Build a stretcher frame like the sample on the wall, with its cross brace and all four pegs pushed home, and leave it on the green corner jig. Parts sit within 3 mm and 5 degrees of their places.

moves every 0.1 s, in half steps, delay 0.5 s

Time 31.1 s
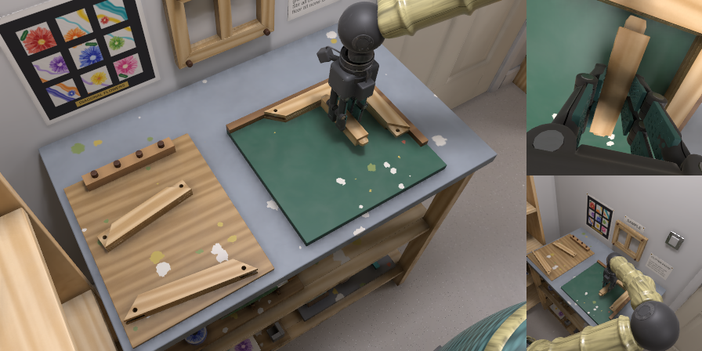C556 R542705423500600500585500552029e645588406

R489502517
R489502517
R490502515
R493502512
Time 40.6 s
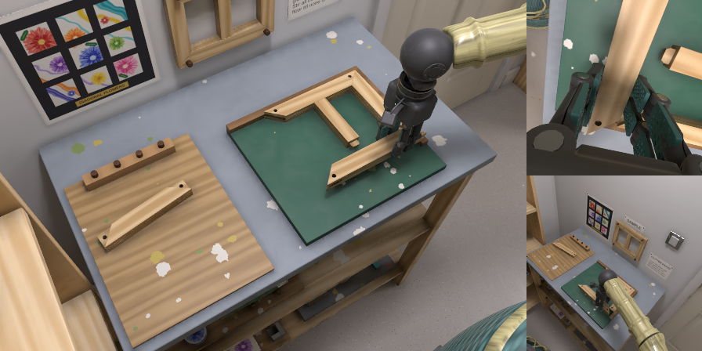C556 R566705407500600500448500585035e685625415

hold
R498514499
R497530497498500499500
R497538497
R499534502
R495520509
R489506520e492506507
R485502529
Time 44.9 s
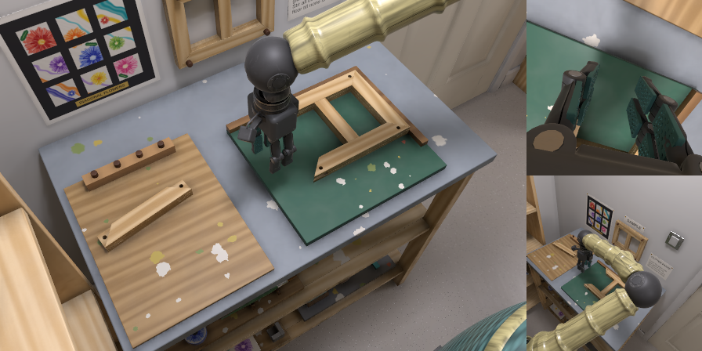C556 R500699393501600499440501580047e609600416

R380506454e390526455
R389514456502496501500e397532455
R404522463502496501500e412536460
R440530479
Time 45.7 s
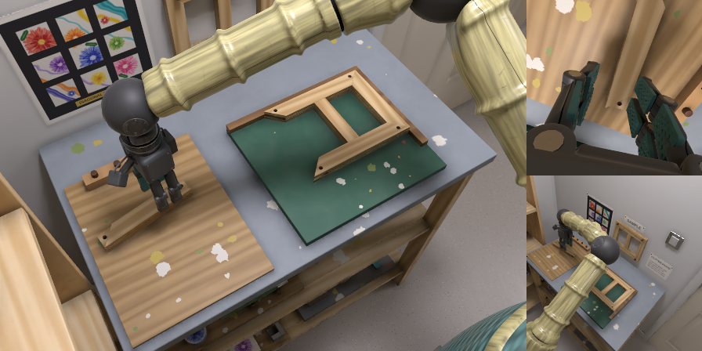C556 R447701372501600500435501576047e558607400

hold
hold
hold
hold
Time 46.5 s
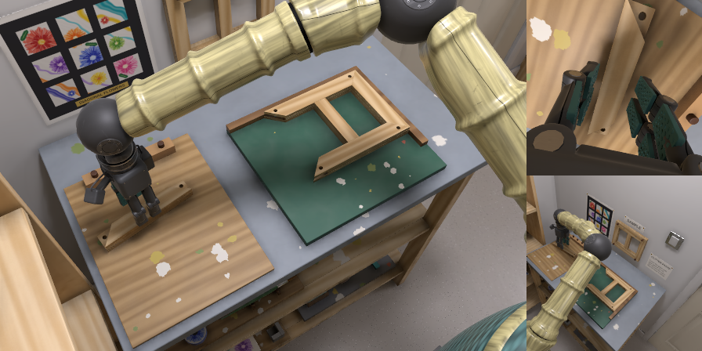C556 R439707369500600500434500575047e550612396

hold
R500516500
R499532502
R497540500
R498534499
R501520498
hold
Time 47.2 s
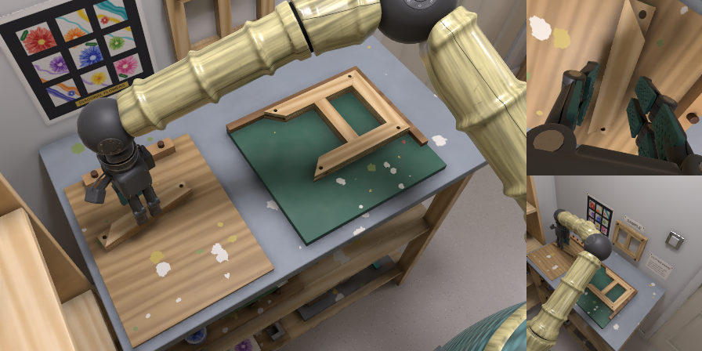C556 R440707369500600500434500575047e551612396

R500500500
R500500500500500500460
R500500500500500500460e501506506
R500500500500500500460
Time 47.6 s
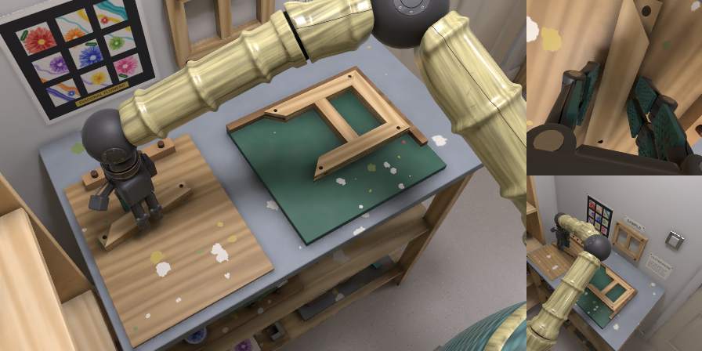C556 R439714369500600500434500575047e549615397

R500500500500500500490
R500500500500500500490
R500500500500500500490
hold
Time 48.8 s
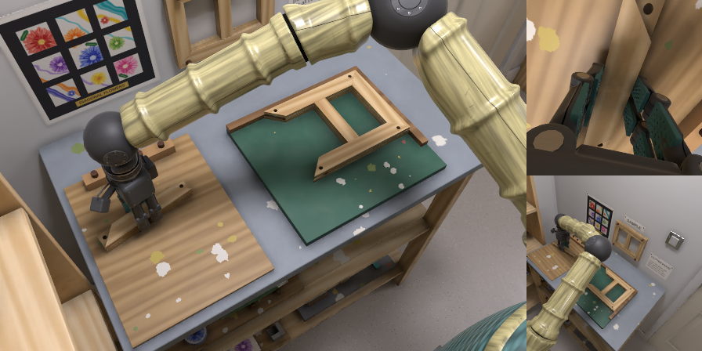C556 R439715369500600500434500575035e549616397

R578454543500558500500e579444517
R598478554498572499500e590442519
R604496559498578499500e591448517
R604504559500580497500e591450512
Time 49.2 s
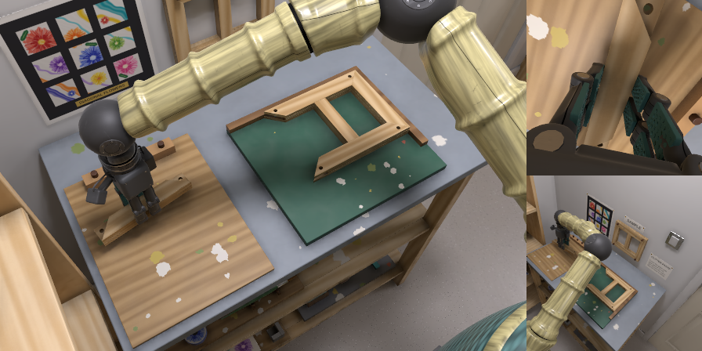C556 R440706370500600500435500576035e551612396

R607504558500580497500e590452506
R607502558500580497500e588454502
R606502560501580498500e588456496
R606504560501580498500e584456491
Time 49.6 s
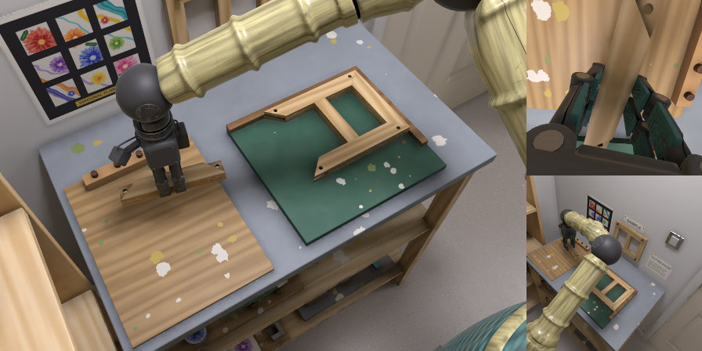C556 R457698379499600500474500597035e566601400

R606504557498578499500e580460487
R594508553498570499500e568466486
R578514543501558498500e550476489
R548522526503536497500e522490495
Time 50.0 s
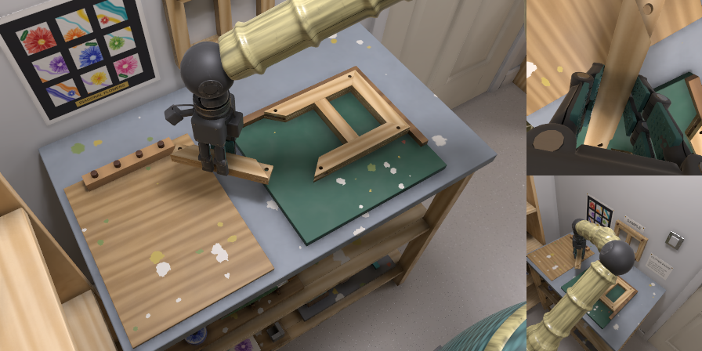C556 R480699392500600500533500594035e586590402

R517524511501514498500e498500499
R502520501
R498506499500500500500
R500500500
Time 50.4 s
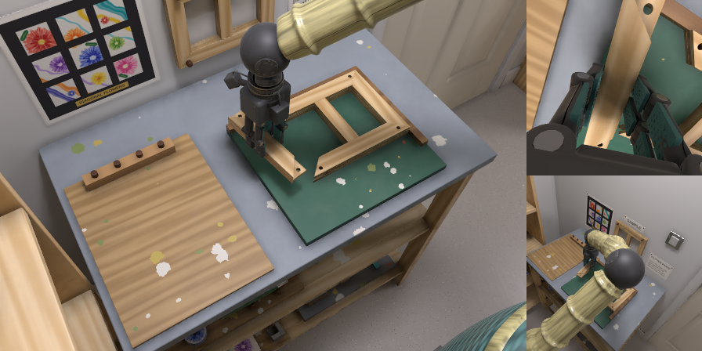C556 R502700404499600499578501562035e604582400

hold
hold
hold
hold
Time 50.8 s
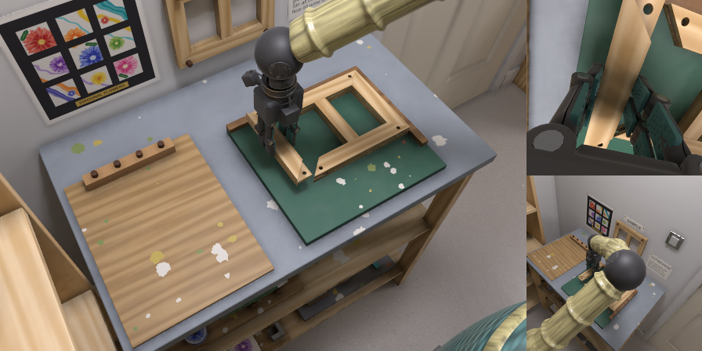C556 R506705407500600500585500553035e606581399

hold
R502514501
R502530501501502498500
R502540501
R499536502
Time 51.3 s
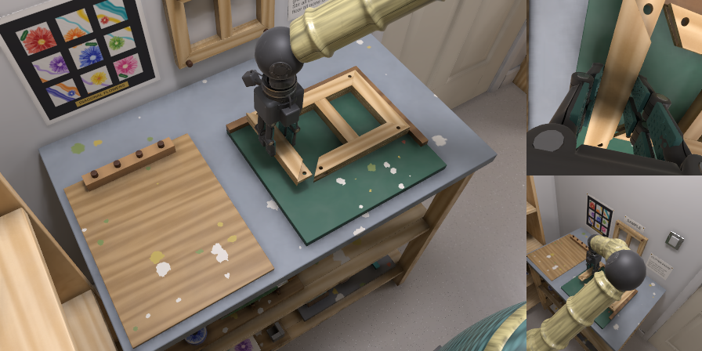C556 R506705407500600500585500553035e606581399

R505520507e500512513
R511506514e516510513
R522502520e524506509
R529500521e529502508
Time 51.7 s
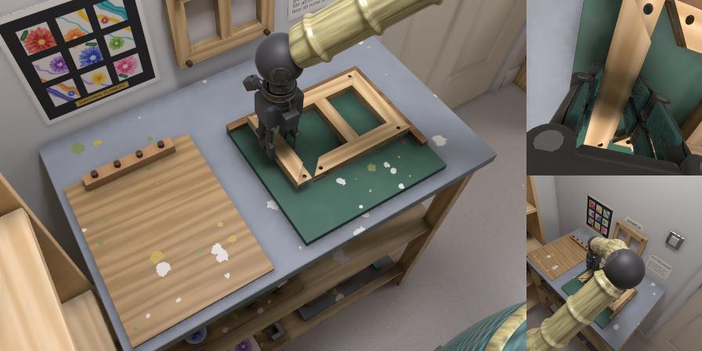C556 R506709407500600500585500552035e604582400

R533500519e531500507
R532500518
R524500514
R514500511
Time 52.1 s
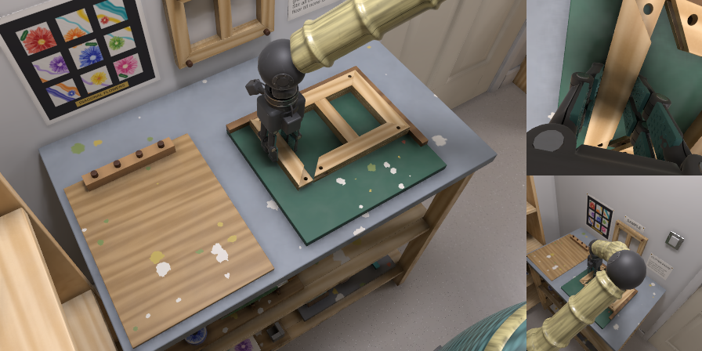C556 R508713409500600500585500552035e604584402

R506500505
hold
hold
R502500501
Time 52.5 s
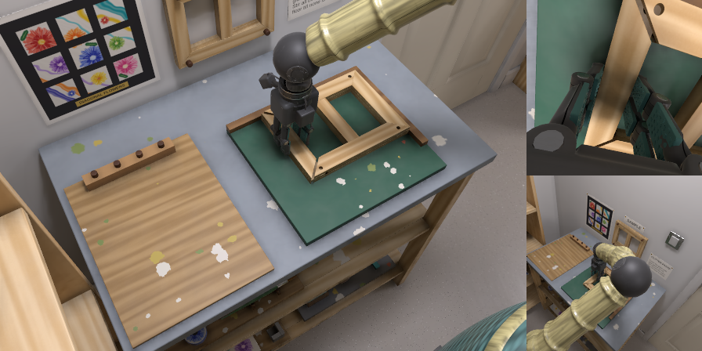C556 R514713414500600500585500552035e610584403

R500500500500500500511
hold
hold
hold
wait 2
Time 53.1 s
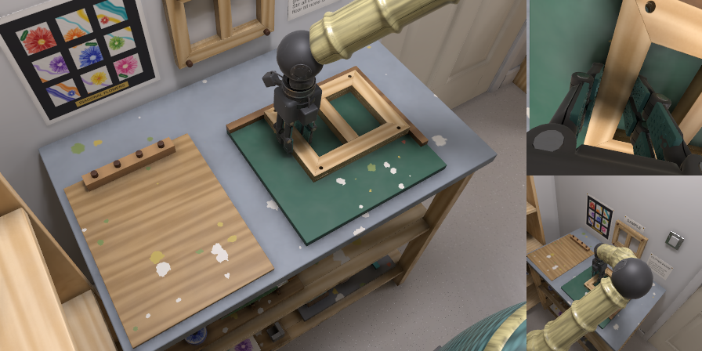C556 R515713414500600500585500552035e612584403

hold
hold
hold
R500498497
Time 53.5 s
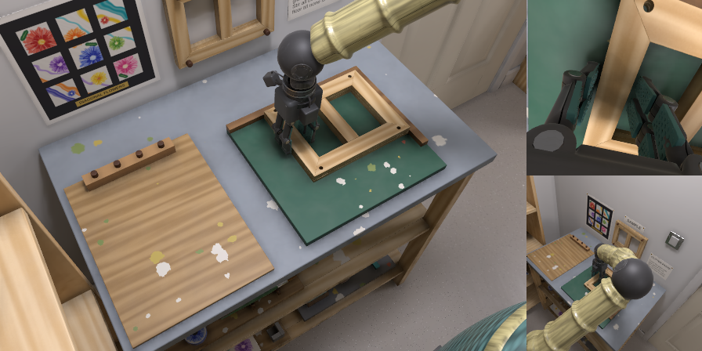C556 R515713415500600500585500552047e612584403

hold
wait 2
R498484499
R496464499
R480438499e509486489
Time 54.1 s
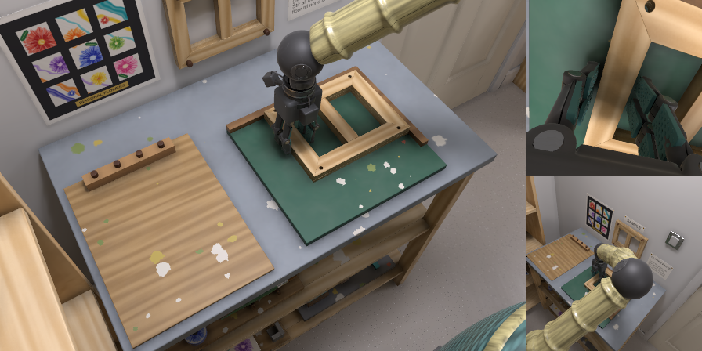C556 R515713414500600500585500552047e612584403

R457428499498500499483e493488487
R419448499e449498490
R386480498e406514496
R370500498e387524496
R368506498e384532494
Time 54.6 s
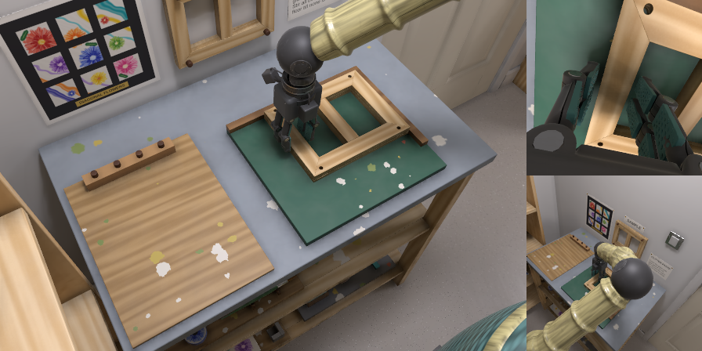C556 R515709414500600500585500552047e613583402

R368506498e385538492
R368506498e388544489
R368506498e390548486
R369508500e391554482
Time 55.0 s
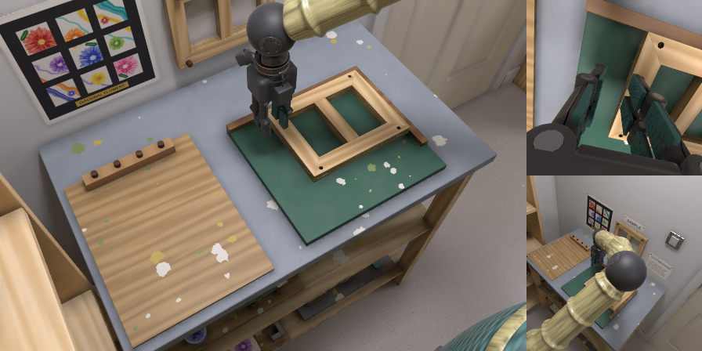C556 R499698414501600500585500552030e603582400

R378510499e398556479
R392514497e410556478
R430520497e442542486
R470526499
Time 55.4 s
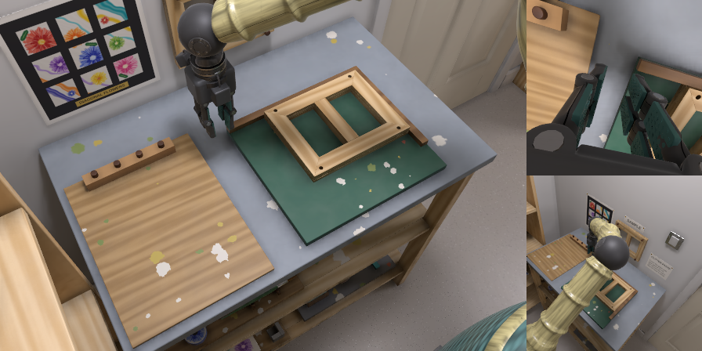C556 R471699414501600499585499552030e578590398

R493520502
hold
hold
hold
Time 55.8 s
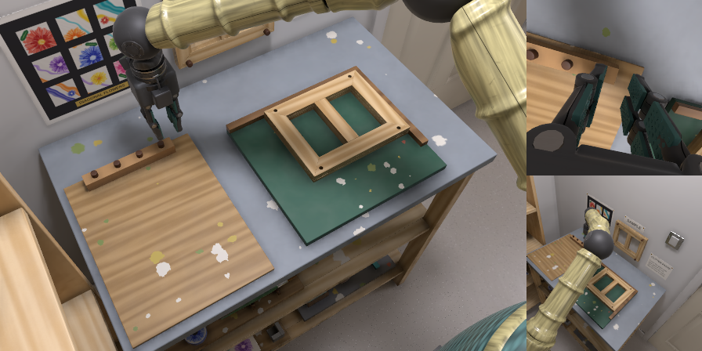C556 R445701413501600499585499552030e556603394

hold
hold
hold
hold
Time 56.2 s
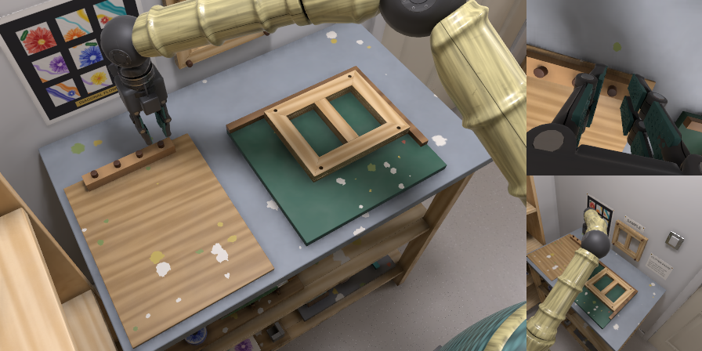C556 R441705413501600500585500552030e552606393

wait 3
R503512500502500501500
R504526501
R502532501
R500528500
R498516499
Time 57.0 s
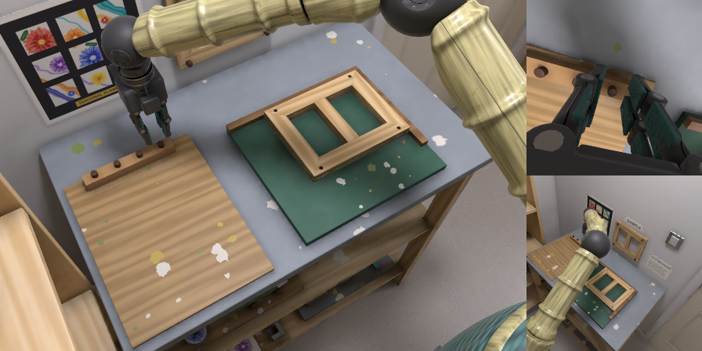C556 R441705413500600500585500552030e552606393

R501504498
hold
R500500500500500500470
R500500500
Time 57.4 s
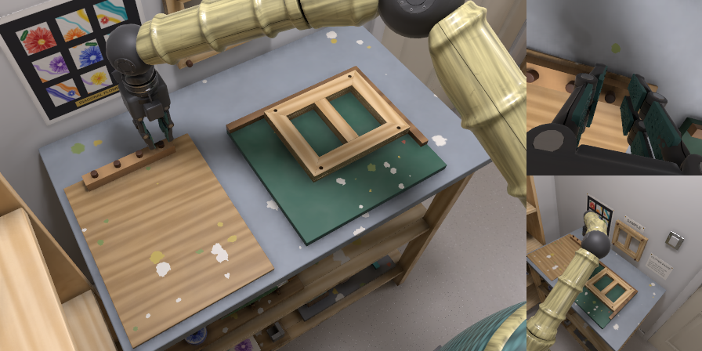C556 R441710414500600500585500552030e551607394

hold
hold
hold
hold
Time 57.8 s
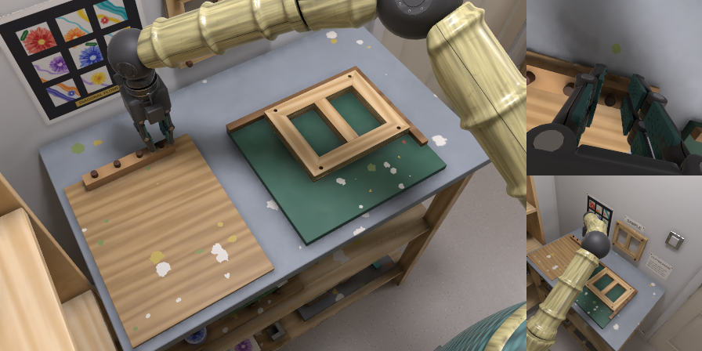C556 R441711414500600500585500552030e551608394

R500484500
R500468500
R501448498e514482499
R506436502
R528436513
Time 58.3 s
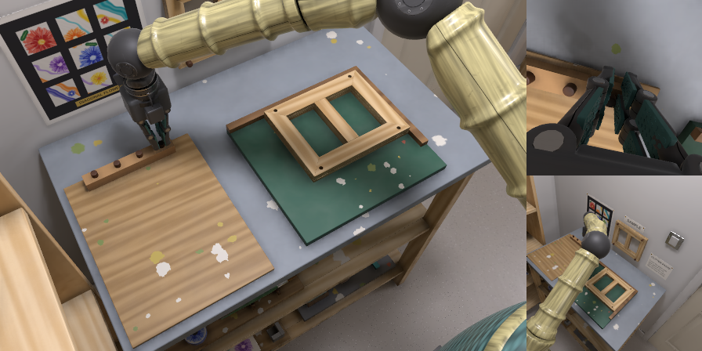C556 R441711414500600500585500552012e551608394

R555446524
R587466539e581464527
R606490550e594470537
R615504555e599476539
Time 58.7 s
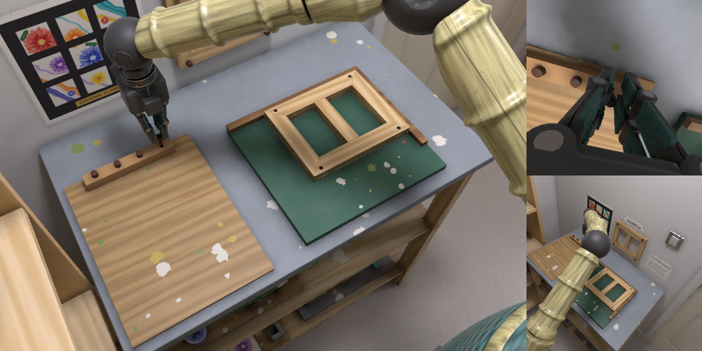C556 R442703414500600500585500552012e553606393

R614502553e598478535
R614502553e599482531
R614502553e598486525
R615504555e598490522
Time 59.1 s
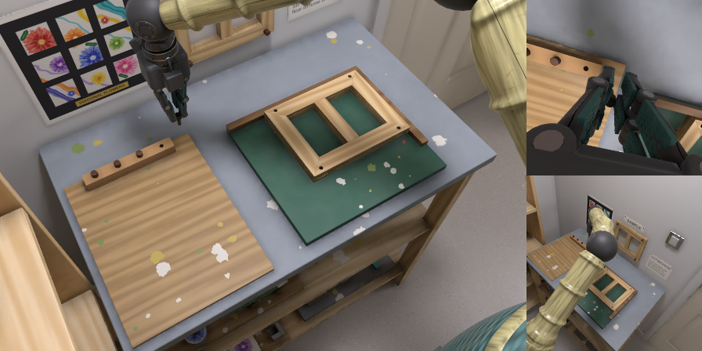C556 R456694420499600501585500552012e564597396

R614502553e599494521
R614500553e600496519
R614502553e598500515
R614502553e598504512
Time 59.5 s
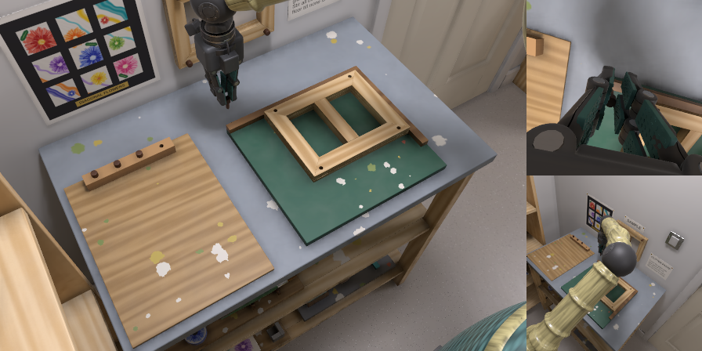C556 R480695432499600500585501552012e586592404

R617502553e599506511
R614502553e596510508
R612502552e593514506
R605504549e586516502
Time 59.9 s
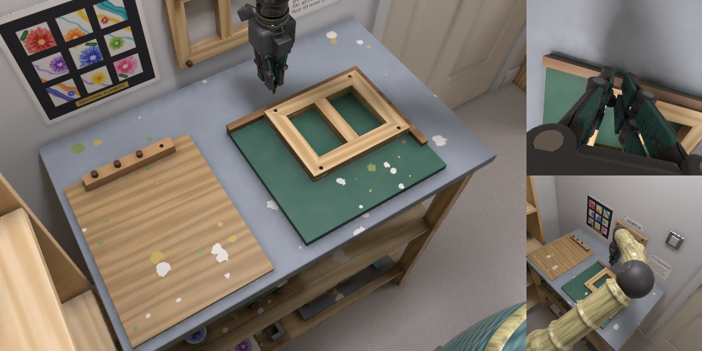C556 R505695444499600500585501552012e608591409

R591506543e574516501
R560514528
R526522513
R505516504
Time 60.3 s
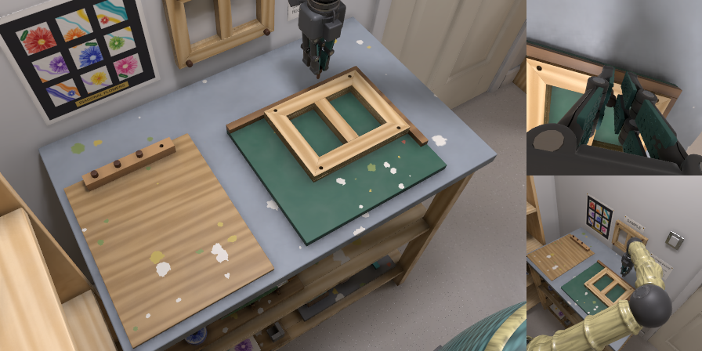C556 R530696456499600500585501552012e630593412

hold
hold
R498500499
hold
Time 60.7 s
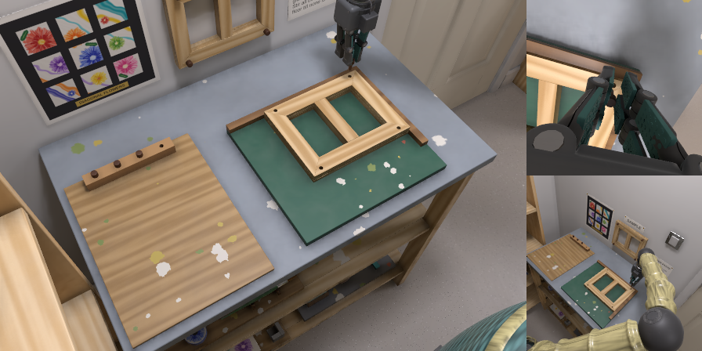C556 R547699464499600500585501552012e646596413

hold
R497500497
hold
hold
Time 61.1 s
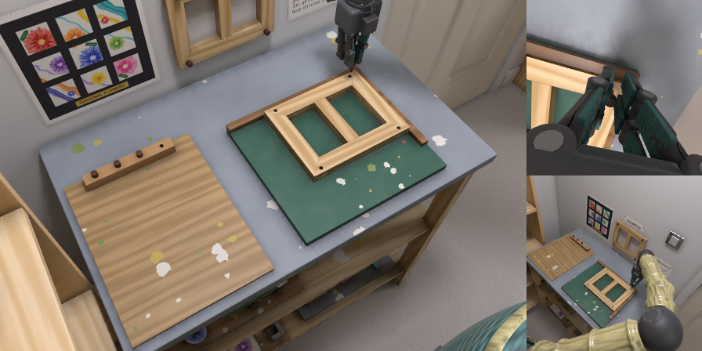C556 R547700464500600500585500552012e646597413

hold
R501504498
R501510498
R501514498
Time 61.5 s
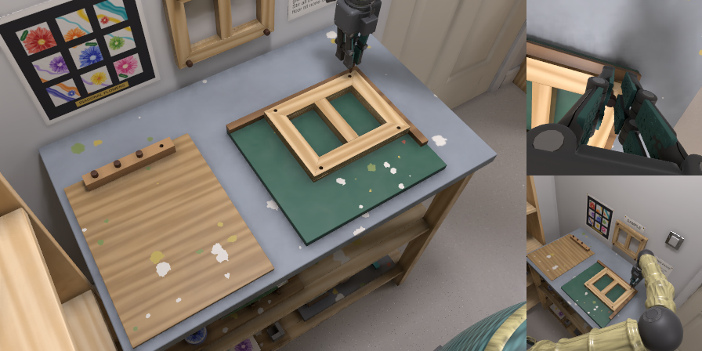C556 R547701464500600500585500552012e646597413

R501514498
R501514498
R498512499
hold
hold
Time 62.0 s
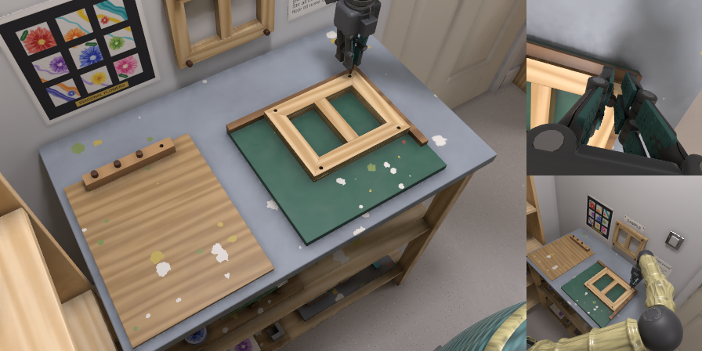C556 R547702464500600500585500552012e646597413

R500502500
hold
hold
R500504500
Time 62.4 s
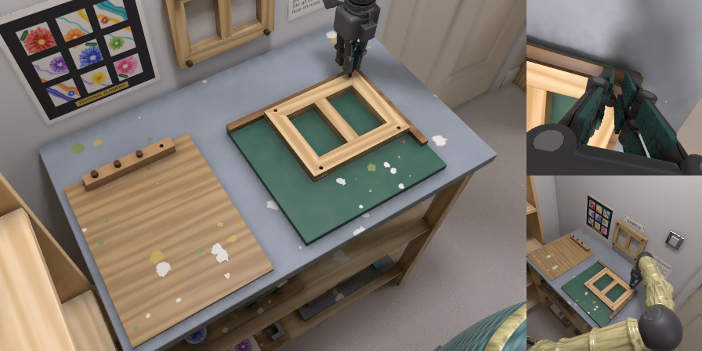C556 R547705464500600500585500552012e645598414

R500508503
R500512500
R500518500
R500522500
R500522497e501512508
R500522497
R501522498
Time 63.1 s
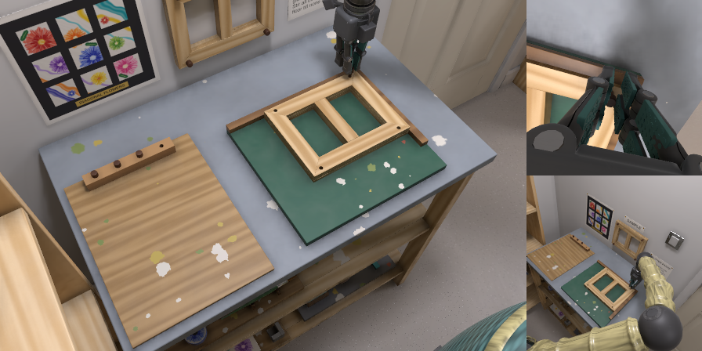C556 R547705464500600500585500552012e645598414

R500518500
hold
hold
R500510500
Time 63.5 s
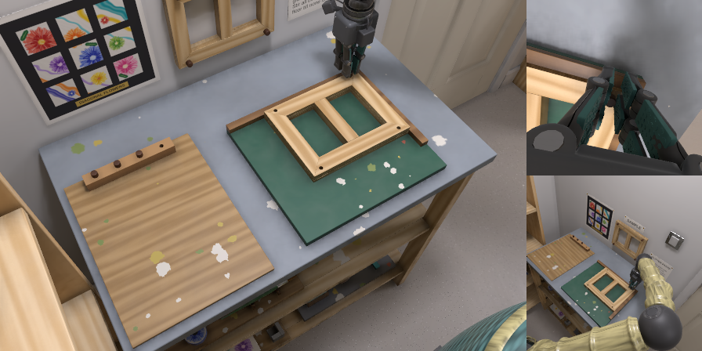C556 R547708464500600500585500552012e644599415

R500502500502500501518
R500500500
hold
R500496497500500500500
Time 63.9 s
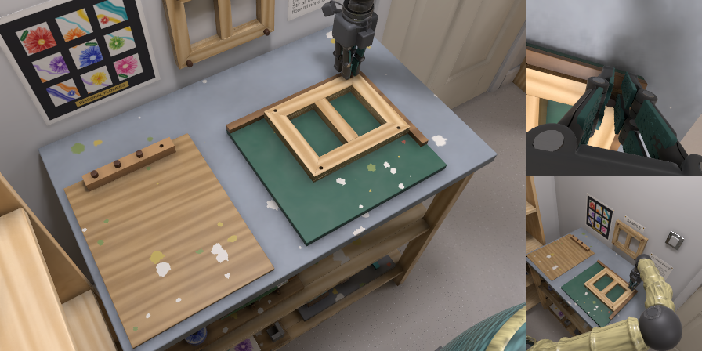C556 R547709464500600500585500552012e644600416

hold
hold
hold
hold
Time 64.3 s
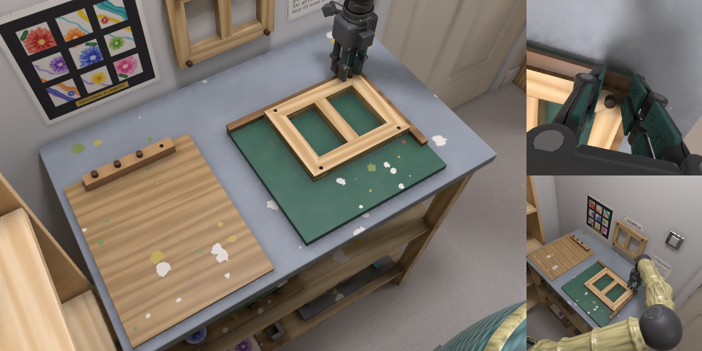C556 R547710464500600500585500552030e644600415

R500498500
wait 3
R501484498
R497466497
R477448487
R450442475e474476487
R419460460e444480493
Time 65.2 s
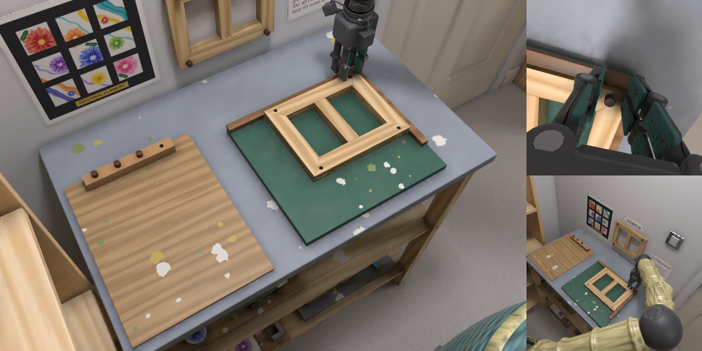C556 R547709464500600500585500552030e644600415

R397490450e416484496
R385504445e400486496
R383504444e400490494
R384500443e401492492
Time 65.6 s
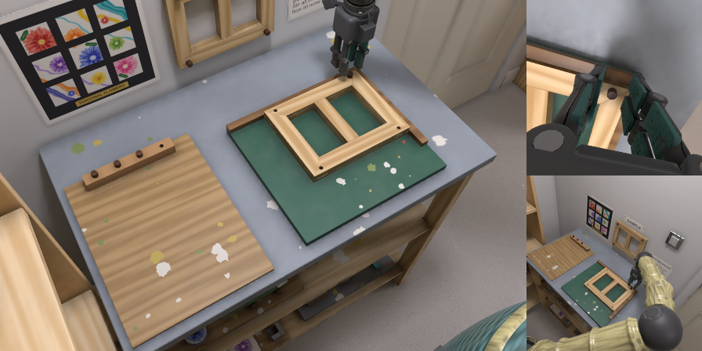C556 R546703463500600500585500552030e644597413

R386502444e401496489
R383502444e400500486
R385502445e400506484
R388502445e403508480
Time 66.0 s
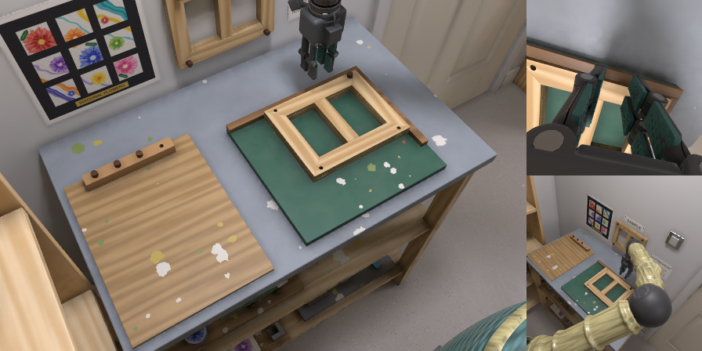C556 R525699453500600500585500552030e627593412

R386502444e402512478
R385502445e402514475
R388502445e405518472
R388502445e404522469
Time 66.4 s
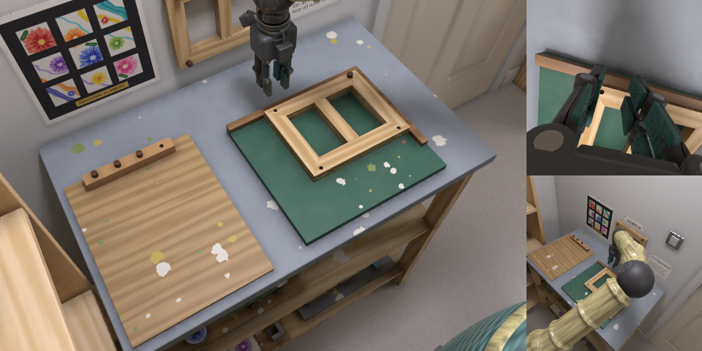C556 R500699441501600500585499552030e605592409

R388502445e404528466
R386502447e404532463
R388504445e406536460
R395504449e412538460
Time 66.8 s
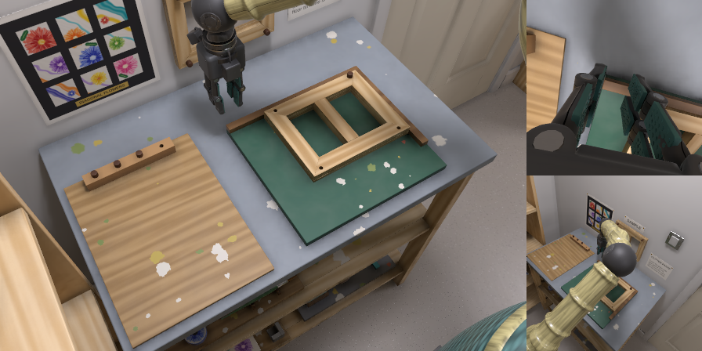C556 R475699428501600500585499552030e583594404

R407510456
R440518472
R478524490
R497516500
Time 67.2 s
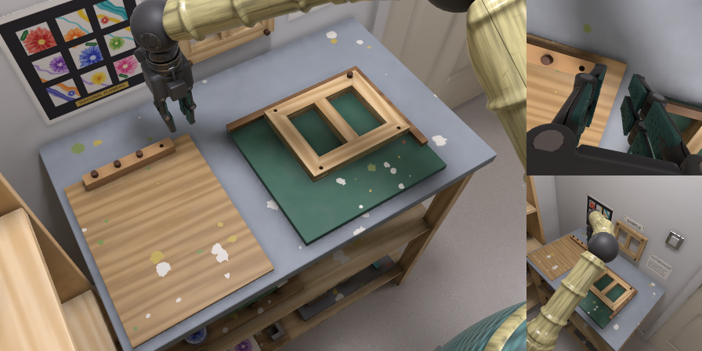C556 R451700416501600500585499552030e561600396

R500506503
hold
hold
hold
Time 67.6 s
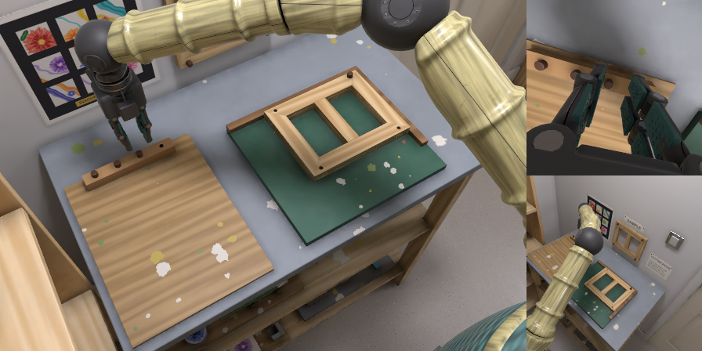C556 R431702407501600500585499552030e545608388

hold
hold
R499514502
R499526502
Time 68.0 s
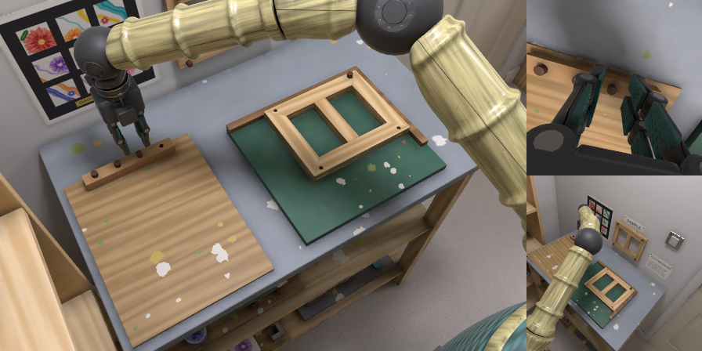C556 R431705407500600500585500552030e544610388

R499534502
R500530500
R500518500
R500506500
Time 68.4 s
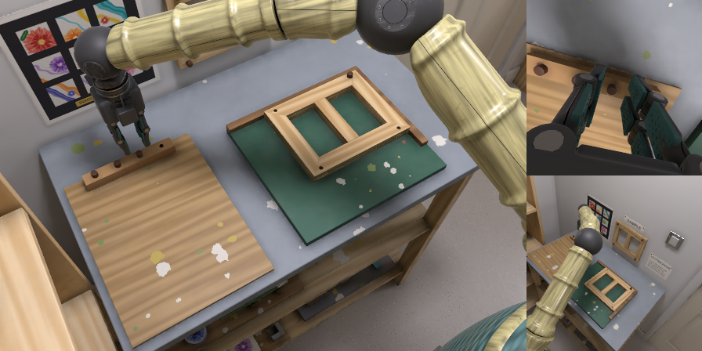C556 R431705407500600500585500552030e544610388

hold
R501498498500500500470
hold
R500500500
